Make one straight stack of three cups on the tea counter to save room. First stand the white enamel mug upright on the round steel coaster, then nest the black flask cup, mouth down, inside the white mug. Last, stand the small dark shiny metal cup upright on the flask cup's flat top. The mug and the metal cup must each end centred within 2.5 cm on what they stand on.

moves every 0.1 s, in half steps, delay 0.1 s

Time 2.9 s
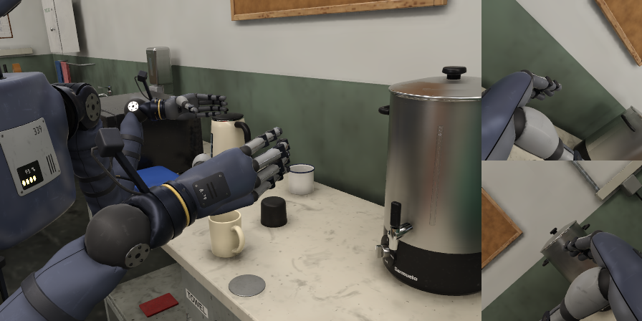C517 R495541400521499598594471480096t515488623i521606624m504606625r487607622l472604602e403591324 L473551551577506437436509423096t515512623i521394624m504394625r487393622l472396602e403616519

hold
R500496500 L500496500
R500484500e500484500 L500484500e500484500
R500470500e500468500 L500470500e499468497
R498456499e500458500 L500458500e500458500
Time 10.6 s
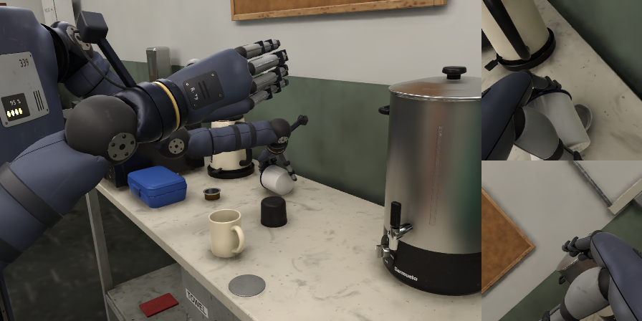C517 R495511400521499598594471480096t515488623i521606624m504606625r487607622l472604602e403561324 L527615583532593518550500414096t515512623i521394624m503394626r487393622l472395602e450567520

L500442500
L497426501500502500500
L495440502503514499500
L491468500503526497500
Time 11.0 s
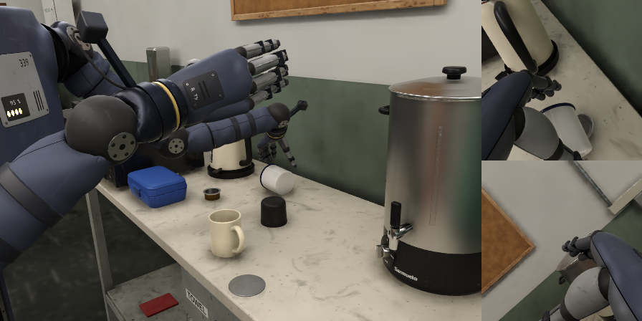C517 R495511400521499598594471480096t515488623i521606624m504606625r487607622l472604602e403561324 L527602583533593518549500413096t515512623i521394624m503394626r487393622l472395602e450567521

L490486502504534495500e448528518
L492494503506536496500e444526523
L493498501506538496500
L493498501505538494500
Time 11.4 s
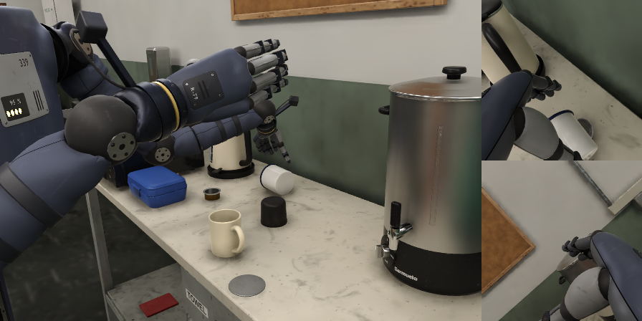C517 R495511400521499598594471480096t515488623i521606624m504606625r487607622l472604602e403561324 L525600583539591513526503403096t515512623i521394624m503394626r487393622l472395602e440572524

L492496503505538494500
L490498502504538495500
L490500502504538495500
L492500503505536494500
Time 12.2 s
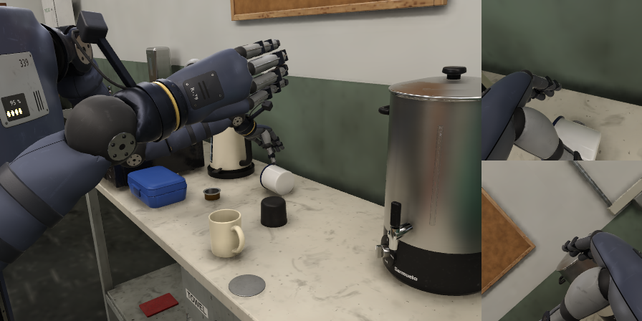C517 R495511400521499598594471480096t515488623i521606624m504606625r487607622l472604602e403561324 L523599584548588496473510404096t515512623i521394624m504394626r487393622l472395602e418576535

L489504504505536494500e453476547
L489506504505536494500e455472546
L490508502504538495500e462466546
L490508502504538495500
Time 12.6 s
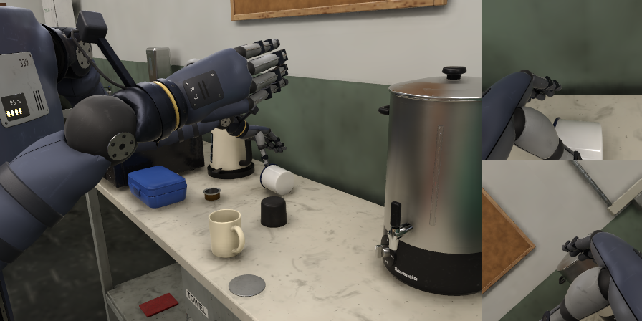C517 R495511400521499598594471480096t515488623i521606624m504606625r487607622l472604602e403561324 L520600584548586485446516418096t515512623i521394624m504394626r487393622l472395602e408571544

L490508502504538495500
L490510502504538495500
L492508503504536495500
L492506503504530495500
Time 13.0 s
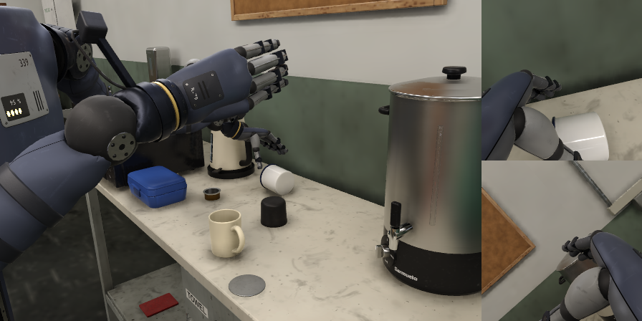C517 R495511400521499598594471480096t515488623i521606624m504606625r487607622l472604602e403561324 L519602583546586476427521435096t515512623i521394624m504394626r487393622l472395602e402561555

L495504502502522496500
L497504501501514498500
hold
L499500497
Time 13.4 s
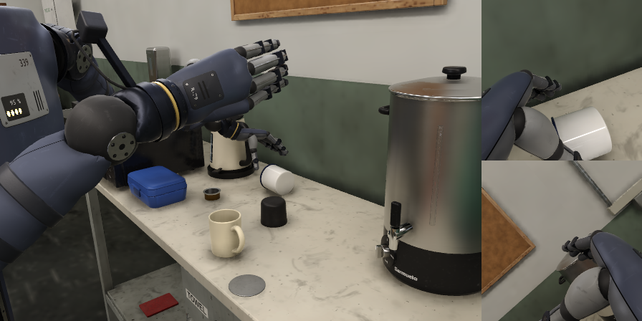C517 R495511400521499598594471480096t515488623i521606624m504606625r487607622l472604602e403561324 L517603584543585471417524449096t515512623i521394624m504394626r487393622l472395602e402555560

hold
hold
L503508499
L505520498
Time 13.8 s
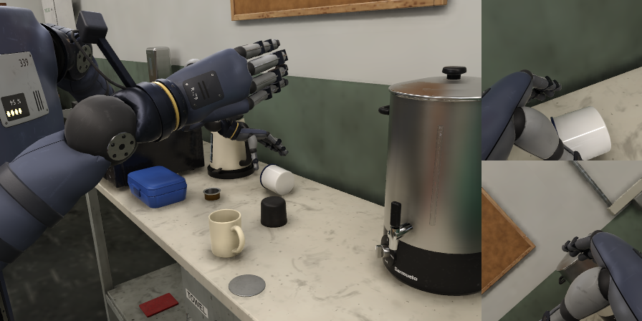C517 R495511400521499598594471480096t515488623i521606624m504606625r487607622l472604602e403561324 L517603584543585470417524449096t515512623i521394624m504394626r487393622l472395602e402555560

L507536499
L510548498498498499500
L512552499
L512546499
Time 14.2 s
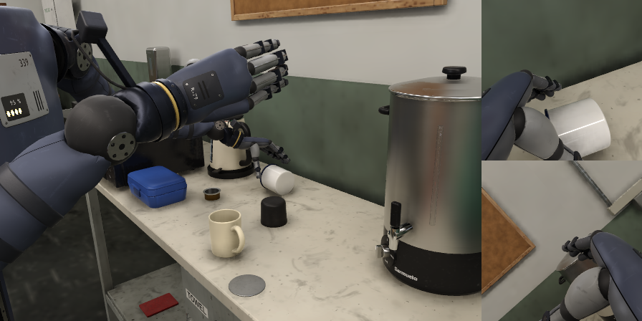C517 R495511400521499598594471480096t515488623i521606624m504606625r487607622l472604602e403561324 L519610584543585470418524448096t515512623i521394624m504394626r487393622l472395602e406559557

L509534500
L504524500
L503512499
hold
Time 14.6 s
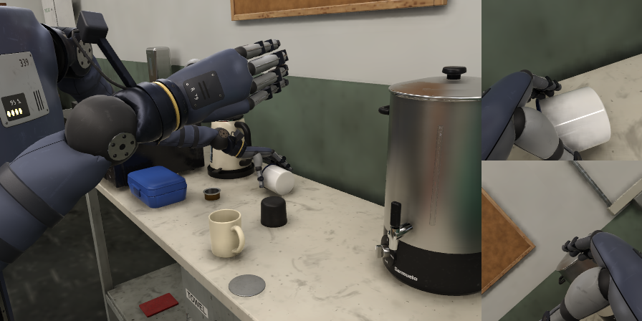C517 R495511400521499598594471480096t515488623i521606624m504606625r487607622l472604602e403561324 L521618583544585470418524448096t515512623i521394624m504394626r487393622l472395602e411563553

L500500500
hold
Lt500496501i500504501m500504499r500504500l500503502
Lt500488501i500512501m500511499r500512500l500509505
Lt500487501i500512501m500512500r500512500
Lt500487500i500512500m500513500r500512500l500509504
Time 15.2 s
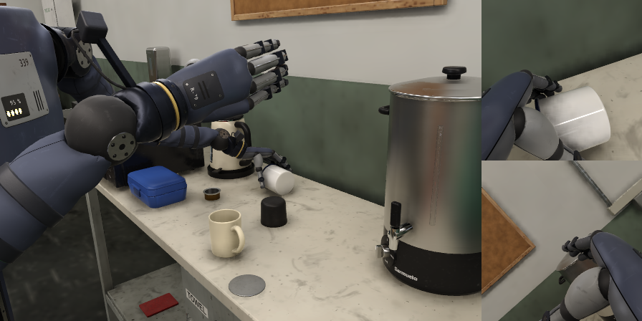C517 R495511400521499598594471480096t515488623i521606624m504606625r487607622l472604602e403561324 L521619583544585470418524448094t515508624i521399625m504399625r488398622l472399604e411564552

Lt500497500i500501500m500502500l500506502
Lt500489501i500505501m500502500r500505500l500505502
Lt501477500i500510501m501504500
Lt501469499i500515501m501507500r500503500
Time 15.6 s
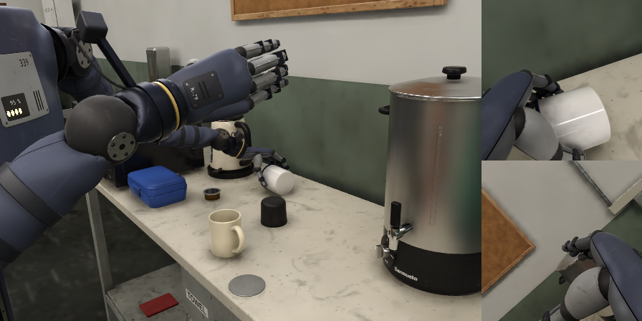C517 R495511400521499598594471480096t515488623i521606624m504606625r487607622l472604602e403561324 L521619583544585470418524448078t515500624i521407626m504407625r488409622l472408608e411564552

L500496500m500507500r500504500
L500486500t500470498i499517500m500509500l500502500
L500470500
L498442495i500518500
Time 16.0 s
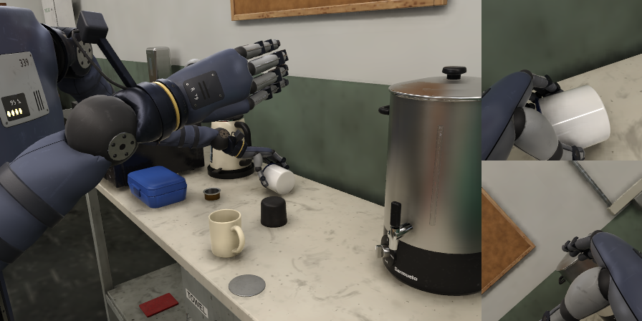C517 R495511400521499598594471480096t515488623i521606624m504606625r487607622l472604602e403561324 L521618583544585470418524448075t516497625i521407626m504407625r487408622l472410609e411563553

L496420485503500499500e463452545
L493420466513508499500e460454541
L491434448522516499500
L488448433529520498500
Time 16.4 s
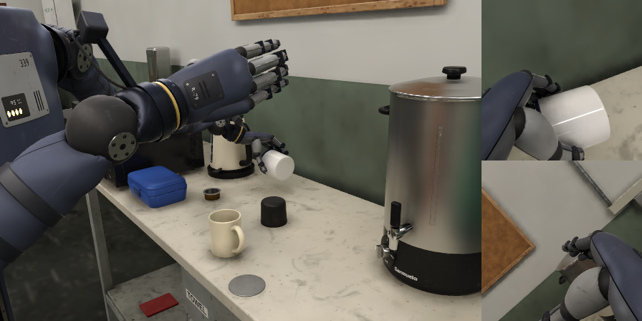C517 R495511400521499598594471480096t515488623i521606624m504606625r487607622l472604602e403561324 L520604580543586473417526451074t515497625i521408626m504408625r487408621l472411609e404555560

L487456426532520497500
L485462421531520499500
L485460421531522499500
L484462423532522497500
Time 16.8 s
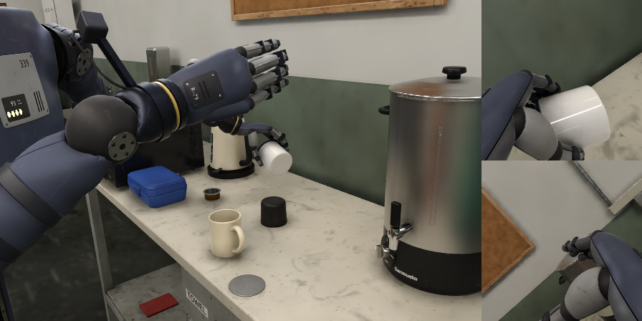C517 R495511400521499598594471480096t515488623i521606624m504606625r487607622l472604602e403561324 L518594565541590488412536471074t515497625i521408626m504408625r487408621l472411609e396556560

L482466422532520497500
L482472418531520499500
L483476416533522499500
L483482411531522499500
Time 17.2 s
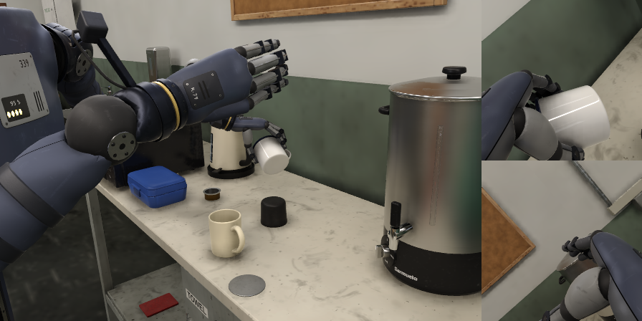C517 R495511400521499598594471480096t515488623i521606624m504606625r487607622l472604602e403561324 L514587549542591504409542494074t515497625i521408626m504408625r487408621l472411609e392559557

L481488406531520499500
L479494405531520499500
L479498405531522499500
L480500403531522499500
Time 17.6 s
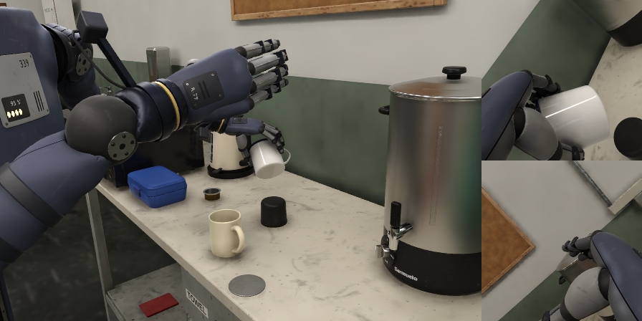C517 R495511400521499598594471480096t515488623i521606624m504606625r487607622l472604602e403561324 L511584532544588518410542515074t515497625i521408626m504408625r487408621l472411609e393563554

L480502403531520499500
L480502403532520497500
L480502403534522498500
L478502402533522499500
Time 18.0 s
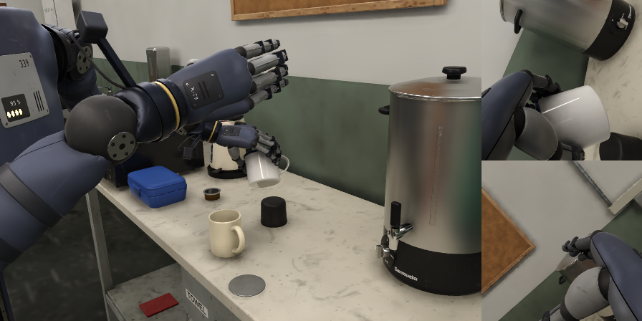C517 R495511400521499598594471480096t515488623i521606624m504606625r487607622l472604602e403561324 L506584509550580533416535541074t516497625i521408626m504408625r487408621l472411609e397569548

L477502404531520499500
L479502405531520499500
L479502405531522499500
L479506405531522499500
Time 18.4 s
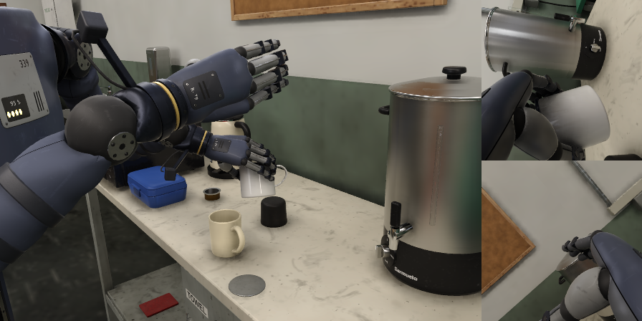C517 R495511400521499598594471480096t515488623i521606624m504606625r487607622l472604602e403561324 L502584489556570544424523561074t516497625i521408626m504408625r487408621l472411609e404576540

L478514407531520499500
L479528405524516500500r501505500
L479542405518512499500
L478554407515510500500e501524435
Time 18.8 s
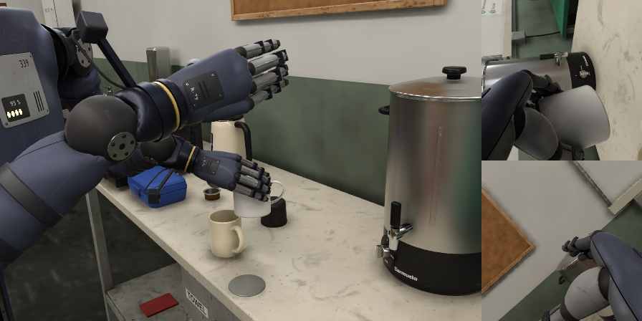C517 R495511400521499598594471480096t515488623i521606624m504606625r487607622l472604602e403561324 L498587469564559550434508575074t516497625i521408626m504408625r487408621l472411609e410582527

L479562414513510499500e499518443
L486574434509508500500e492512459
L490578458504504500500e487508475
L495562482502502501500
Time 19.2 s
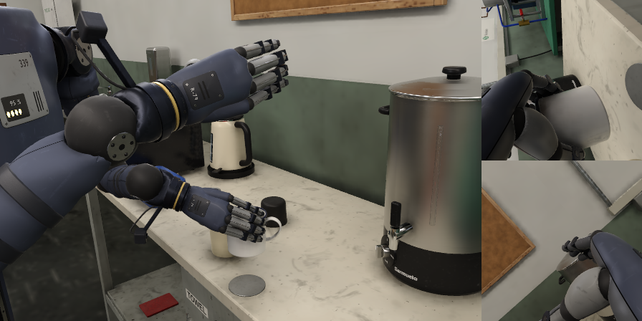C517 R495511400521499598594471480096t515488623i521606624m504606625r487607622l472604602e403561324 L494600451567553551439501579074t516497625i521408626m504408625r488408621l472411609e409587514

L497540497
L499520502
hold
hold
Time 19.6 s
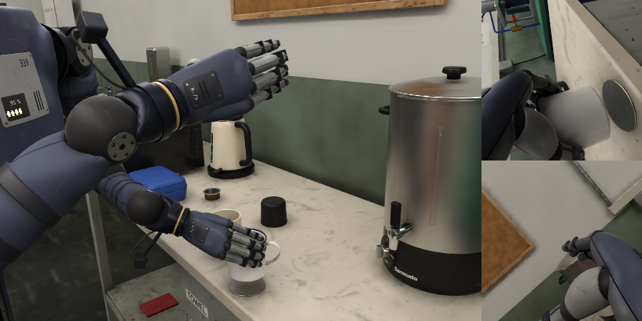C517 R495511400521499598594471480096t515488623i521606624m504606625r487607622l472604602e403561324 L493610448567553551439500580074t516497625i521408626m504408625r488408621l472411609e408587512

hold
L500508500501500498500
L500516500502500496500
L498524499502500496500
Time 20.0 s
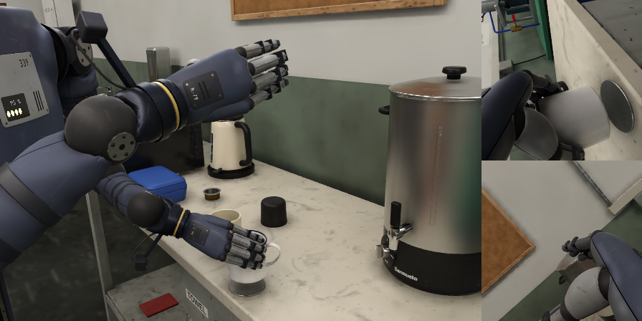C517 R495511400521499598594471480096t515488623i521606624m504606625r487607622l472604602e403561324 L494611448568552552440500580074t516497625i521408626m504408625r488408621l472411609e407587513

L498530499502500496500
L500526500
L500518500t499478499i499513500m500507499r500504500
L500508500t500492500i500504500m500502500r500501500
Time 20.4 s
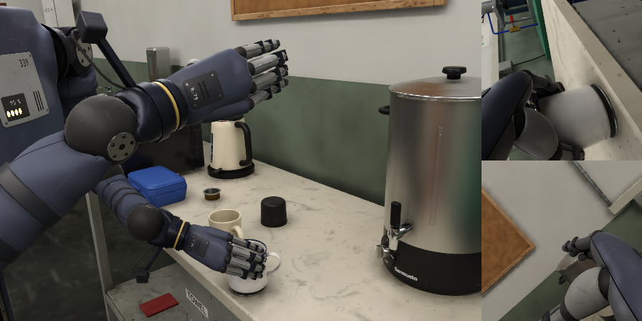C517 R495511400521499598594471480096t515488623i521606624m504606625r487607622l472604602e403561324 L494617448569551552439500580074t516497625i521408626m504408625r488408621l472411609e406587512

L500502500t500501500i500499500m500499500r500499500l500499500
Lt500502500i500498500m500498500r500497500l500498500
Lt500503500i500497500m500496500r500496500l501499500
Lt500503500i500496500m500496500r500495500l500497499
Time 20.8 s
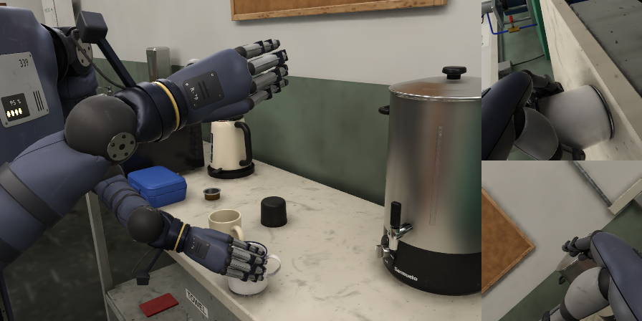C517 R495511400521499598594471480096t515488623i521606624m504606625r487607622l472604602e403561324 L494618448569551552439500580079t516500625i521406625m504406625r488406621l472409609e406587512

Lt500511499i500490499m500488500r500491500l500489495
Li500491499
Li500494499r500493500l500489495
Lt500503499r500495500
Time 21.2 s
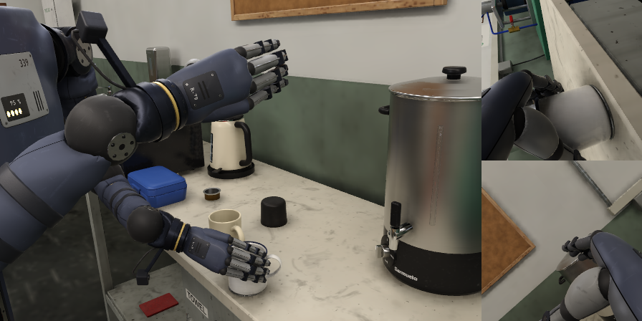C517 R495511400521499598594471480096t515488623i521606624m504606625r487607622l472604602e403561324 L494617448569551552439501580096t516511624i521395625m504395625r488397622l472399604e406587512

Li500499500
hold
hold
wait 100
L500486500
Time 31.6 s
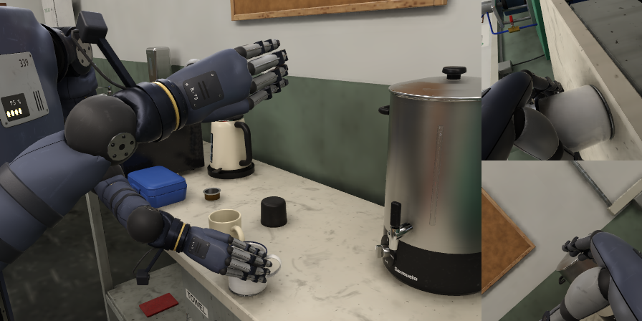C517 R495511400521499598594471480096t515488623i521606624m504606625r487607622l472604602e403561324 L494618448569551552439500580096t516512623i521395625m504394625r488393622l473397603e406587512

L500468500
L501442503
L504422511t499493502i500504501m500504500r500504500l500504502
L511426534492494507500i500505501m500505500r500505500
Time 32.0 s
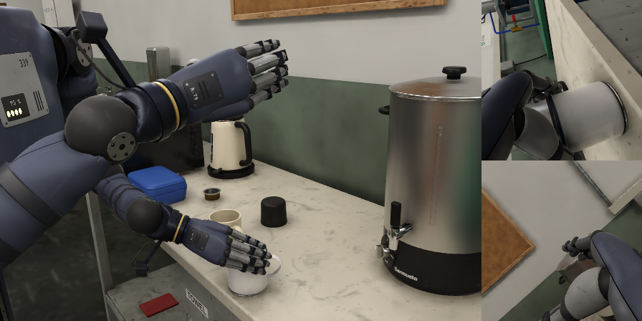C517 R495511400521499598594471480096t515488623i521606624m504606625r487607622l472604602e403561324 L494613448569551552440500580096t516512623i521395625m504394625r488393622l473397603e407587512

L519442556482490516500m500505500r500505500e518488534
L523462576476486520500m500504500r500504500l499499500e517484549
L526478588473484521500t500499500
L529488592472484523500i500496498
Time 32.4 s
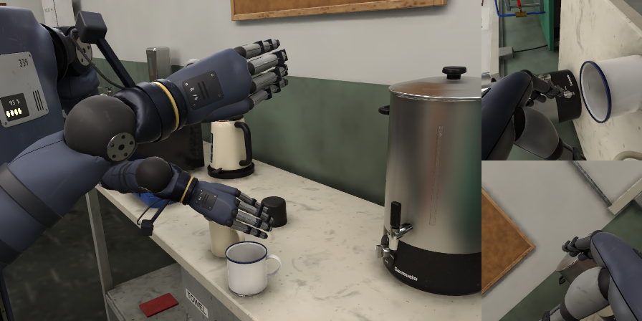C517 R495511400521499598594471480096t515488623i521606624m504606625r487607622l472604602e403561324 L497598459560563550435503575089t515506625i521404627m504399625r488399622l473403606e410585519

L529492592472484523500i500496498
L527496591472484523500i500496498
L527498591472484523500t500497500i500494498m500501500
L529498592472484523500t500500499m500500501
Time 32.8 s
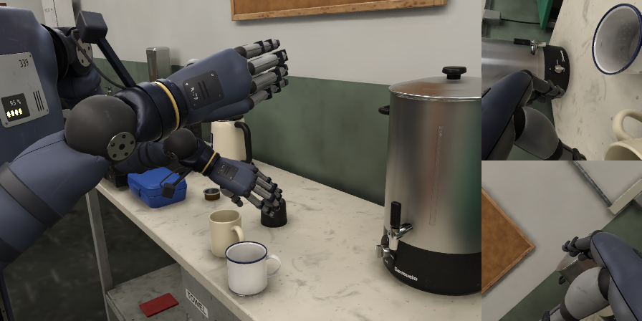C517 R495511400521499598594471480096t515488623i521606624m504606625r487607622l472604602e403561324 L502597479543581540425506566088t515505625i521405627m504401625r488400622l472401605e411579532

L529500592472484523500i500496498m500500501
L529506592472484523500t500502500m500499500
L528510594472486523500m500500499
L528516594472486523500
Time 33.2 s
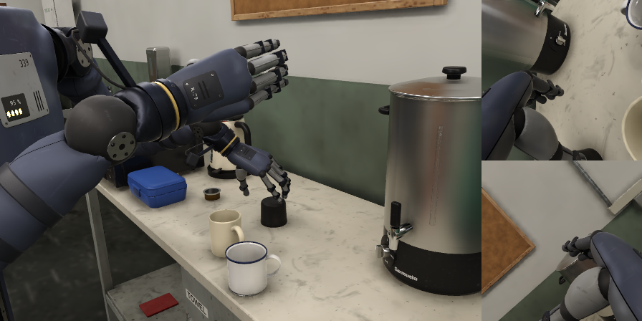C517 R495511400521499598594471480096t515488623i521606624m504606625r487607622l472604602e403561324 L508598498524593526417506556088t515505624i521404627m504401626r488400622l472401605e413571544

L529522592473484521500
L527524587474484519500t500497500i500493498m500501500
L523522576477486518500t500491501i500496499m500503500
L514520552484492512500t500485502i500499500m500504501
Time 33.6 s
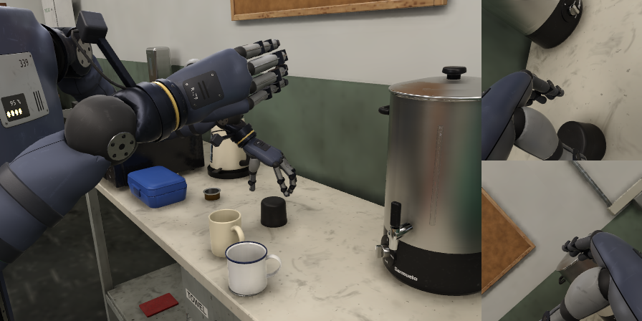C517 R495511400521499598594471480096t515488623i521606624m504606625r487607622l472604602e403561324 L513603518507599508411502545087t515505625i521404627m504401625r488400622l472401605e414565551

L506518527492496507500t500503500i500498499m500499501
L502512510t500508499m500498500
hold
hold
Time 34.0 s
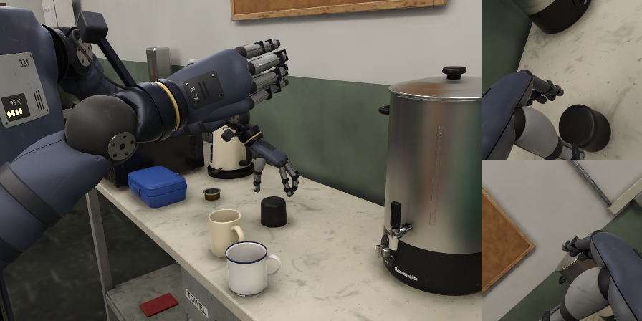C517 R495511400521499598594471480096t515488623i521606624m504606625r487607622l472604602e403561324 L515606525500600500409500541083t515501626i520404627m504402626r488400622l472401605e416563552

hold
L500508500i501495498l500499499
L501518498t500495501m500501500
L499530497t500489501i500497499m500503500l500498499
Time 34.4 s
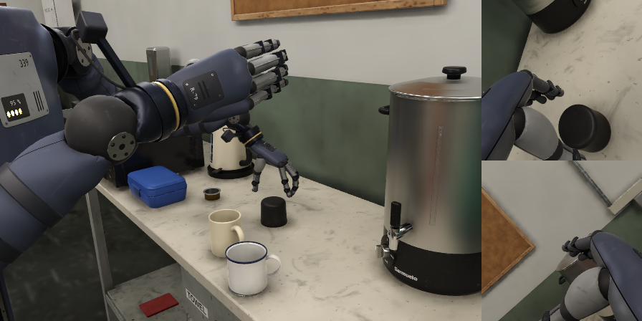C517 R495511400521499598594471480096t515488623i521606624m504606625r487607622l472604602e403561324 L515607525500600500409500541087t515505625i520405627m504401625r488400622l472401605e416563552

L499538497t500485502i499500500m500504500l500500501
L500534500i499500500l500499500
L500524500t500509498i501493497m500497500l500502501
L500512500t500514497
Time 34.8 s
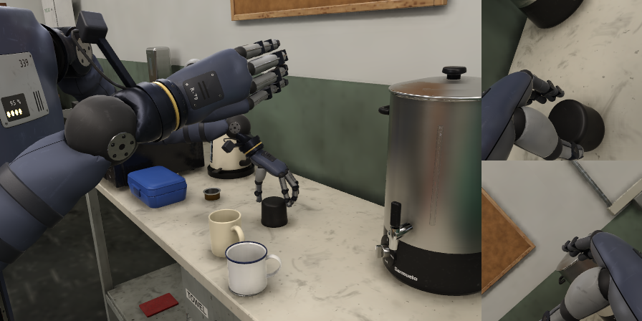C517 R495511400521499598594471480096t515488623i521606624m504606625r487607622l472604602e403561324 L515614525500600500409499541073t515493626i520406627m504405625r488400622l472400605e416566550

Lt500513498
hold
Lt500501500
hold
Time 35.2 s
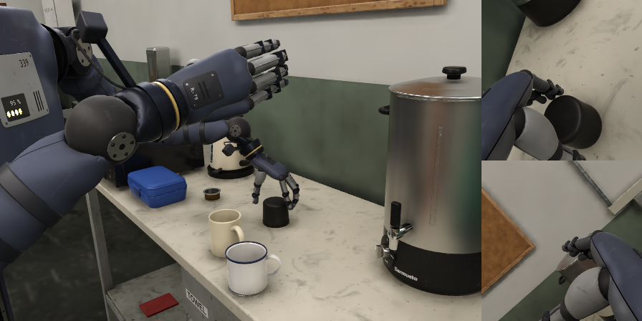C517 R495511400521499598594471480096t515488623i521606624m504606625r487607622l472604602e403561324 L515616525500600500409500541089t515506624i521403627m504401625r488400622l472401605e416566549

L504500495
L510498493
hold
hold
L500500500
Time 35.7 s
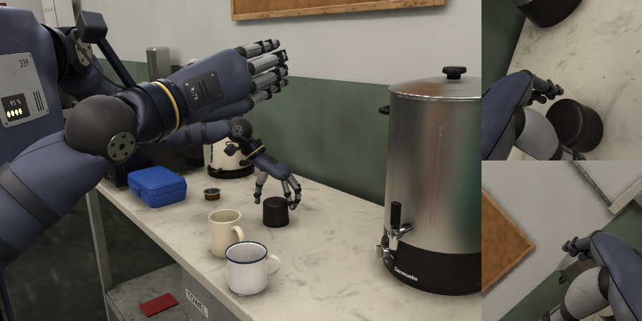C517 R495511400521499598594471480096t515488623i521606624m504606625r487607622l472604602e403561324 L516615524500600500409500541089t515506624i521403627m504401625r488400622l472401605e417566548

hold
Lt500495500i500497499m500504500r500504500
Lt500487500i500505499m500512500r500512500l500507503
Lt500487500m500512500r500512500
Lt500488500i500505498m500512500r500512500l500507503
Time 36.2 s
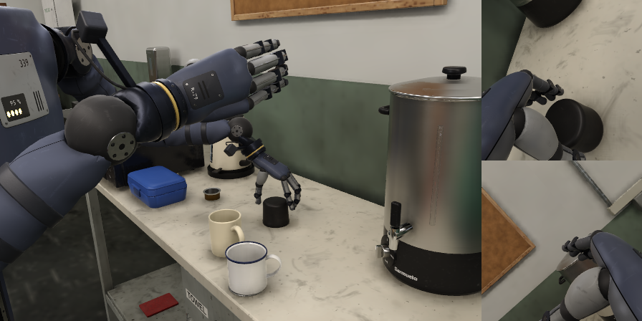C517 R495511400521499598594471480096t515488623i521606624m504606625r487607622l472604602e403561324 L516615524500600500409500541081t515501624i521403627m504405625r488405622l472402606e417566548

Lt500501500i500507499m500499500r500506500l500510502
Lt500501500i500510500m500499500r500505500
Lt500498500i500501500m500501500r499500500l500504501
Lt500491500m500502500r500499500l500499500
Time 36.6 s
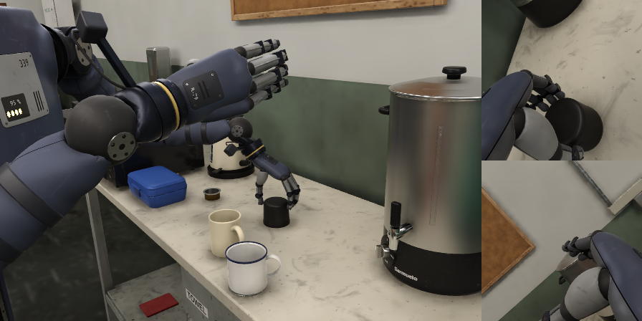C517 R495511400521499598594471480096t515488623i521606624m504606625r487607622l472604602e403561324 L516615524500600500409500541070t515497624i521412626m504410625r488416622l472414609e417566548

Lt500485500i500499500m500504500
Lt500486500i500504500
L500498500i500506501m500505500
L500488500i500508500m500507499r500501500l500501500
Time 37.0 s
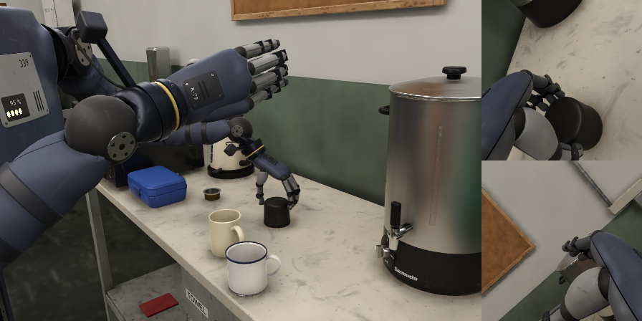C517 R495511400521499598594471480096t515488623i521606624m504606625r487607622l472604602e403561324 L516615524500600500409500541068t515493624i521410625m504410625r488415622l472414609e417566548

L499474497
L495452487498500499500i499507500
L491434472499502497500m501506500
L483428449497504497500
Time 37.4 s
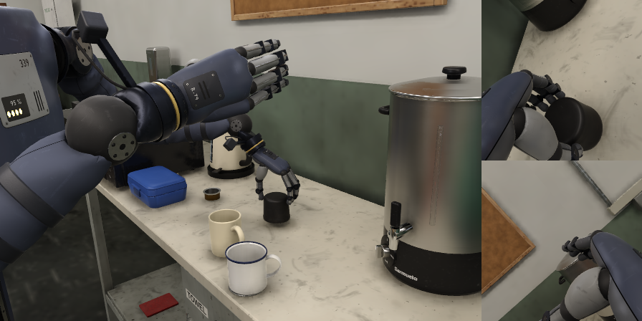C517 R495511400521499598594471480096t515488623i521606624m504606625r487607622l472604602e403561324 L516610523500600500409500541067t515493624i521411625m504411625r488416622l473415609e417565550

L477430433496504494500
L474434425496504494500e500508491
L474436421495506496500
L473446413496506494500
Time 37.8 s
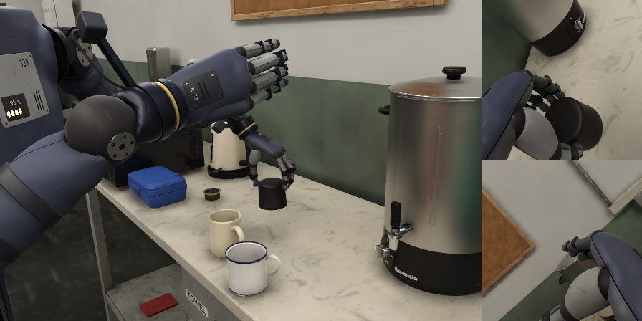C517 R495511400521499598594471480096t515488623i521606624m504606625r487607622l472604602e403561324 L512596511504600498410504544068t515493624i521411625m504410625r488416622l473415609e416565550

L471462408496506494500
L468478405496508494500
L467492402494508493500
L468498400494506493500
